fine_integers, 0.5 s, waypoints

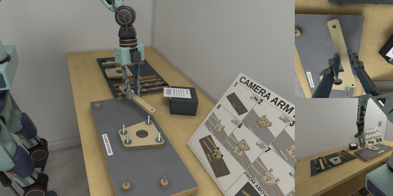R 525 -211 110, 5 -17 -98, 96 29 0, 24. Base. Camera 302 -897 541, 33 78 -53, 93 -36 5
52534,-21062,10969,17914,24018,-1595,2418,0,0,0

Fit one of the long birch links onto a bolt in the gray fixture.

51312,-21507,10152,17960,24090,-1627,1594,-12,11,-3
